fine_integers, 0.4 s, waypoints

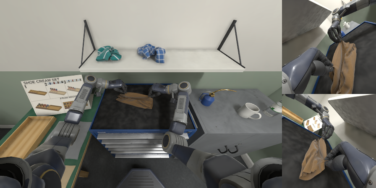R 584 -66 1050, 19 43 -88, 36 81 47, 0, tips 14 40 125, 21 52 126, 3 47 125, -12 47 122, -27 49 109. L 619 122 1052, 16 -44 -88, -22 86 -47, 0, tips 13 -41 125, 20 -52 126, 4 -47 124, -12 -47 122, -28 -49 110. Base. Head 0 46. Camera 116 1 1549, 70 0 -72, 0 -100 0
58422,-6577,104987,6102,28887,7209,0,1424,3959,12490,2051,5214,12606,318,4652,12487,-1247,4681,12178,-2718,4887,10923,61886,12218,105209,-3839,29241,-7154,0,1306,-4061,12544,1997,-5204,12599,365,-4723,12433,-1231,-4714,12173,-2807,-4883,10951,0,0,0,17,7980

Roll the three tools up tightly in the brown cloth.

58406,-6592,105015,6095,28886,7204,0,1669,5995,11681,1958,3776,12011,402,4265,12285,-1246,4702,12176,-2755,4962,10922,61817,12181,105328,-3841,29240,-7148,0,1640,-6264,11707,1947,-3839,12126,415,-4408,12261,-1230,-4735,12172,-2786,-4932,10949,21,0,0,26,7972
